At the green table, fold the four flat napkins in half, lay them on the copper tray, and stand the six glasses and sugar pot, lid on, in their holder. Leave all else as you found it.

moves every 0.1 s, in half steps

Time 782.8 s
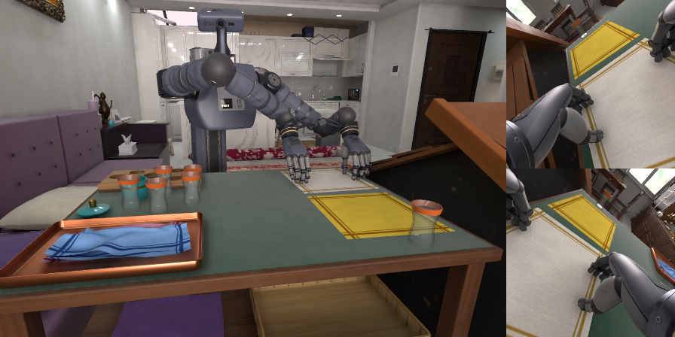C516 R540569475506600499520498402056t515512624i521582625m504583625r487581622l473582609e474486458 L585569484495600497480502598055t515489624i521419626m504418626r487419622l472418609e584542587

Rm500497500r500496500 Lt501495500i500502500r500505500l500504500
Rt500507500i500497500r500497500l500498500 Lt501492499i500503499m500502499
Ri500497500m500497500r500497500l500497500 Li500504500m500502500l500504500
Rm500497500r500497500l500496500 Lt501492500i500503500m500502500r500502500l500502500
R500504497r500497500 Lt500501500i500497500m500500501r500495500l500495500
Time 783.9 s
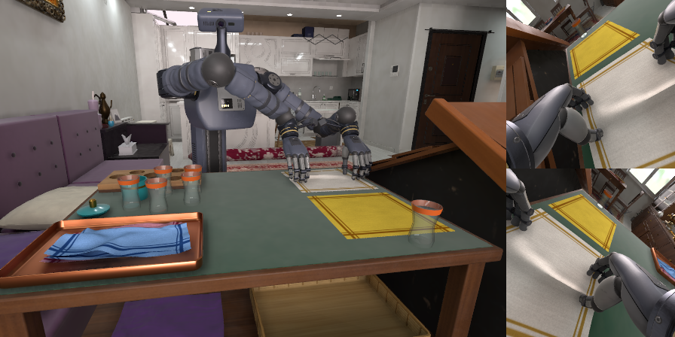C516 R540569475506600500520498402041t515519625i521574626m504575625r487571622l472573609e474486457 L585569484495600497480502598052t515487625i521419625m504419625r487419622l472417609e584542587

R500502500
R500498500i500499500
R500496500t500501500i500501500m500501500r500501500l500501500
R500496503t500494500i500506500m500506500r500508500l500507501
R501500506t500489500i500511500m500510500r500513500l500515500
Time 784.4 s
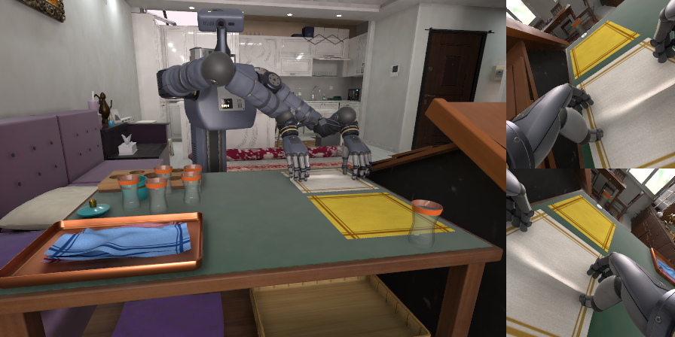C516 R540568476506600499520498402045t515517625i521577626m504578625r487574622l472576610e474486457 L585569484495600497480502598053t515487625i521419625m504419625r487419622l472417609e584542587

R499502507t500488500i500511500m500510500r500513500l501512500e498504499
R499504504r500510500e495514493
R500508500l500504499e493520492
Re495510496 Lt499501499
hold
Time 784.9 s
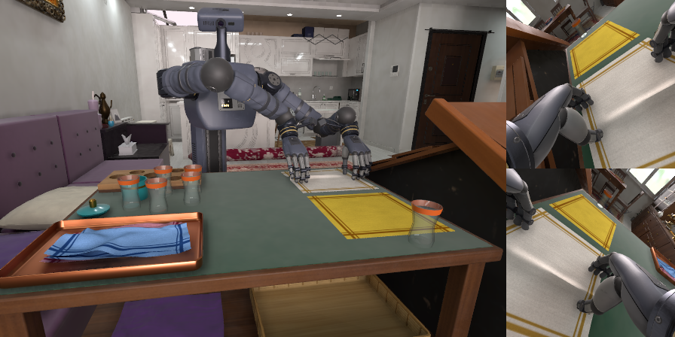C516 R539569476506600500520498402064t515507625i521586626m504586625r487586622l473588609e473490457 L585569484495600497480502598053t515488624i521419625m504419625r487419622l472417609e584542587

R500502500
hold
Lt500499500
Lt500499501
R500504500 L500506500
R500506500 L500508500
R501506498
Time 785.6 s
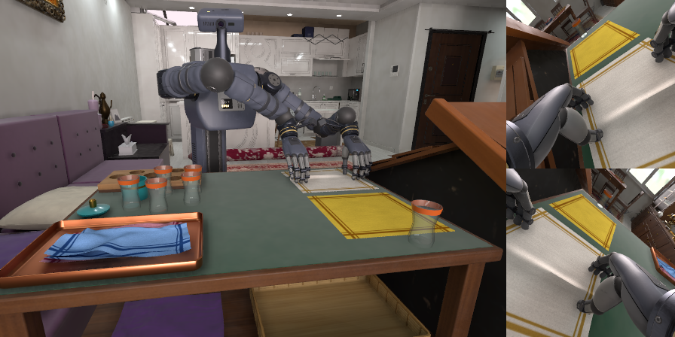C516 R539569476506600499520498402064t515507625i521586626m504586625r487586622l473589609e473490457 L585569484495600497480502598053t515487624i521419625m504419625r487419622l472417609e584542587

R501506498 Lt501499500
hold
R500508500
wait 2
R500506500t500501500m500499500r500499500l500499500
Rt500503500i500499500r500495500l500494500 L500510500
Rt500508500i500497500m500498500
R501508498
Rt500508500i500497500m500497500r500498500 L500508500
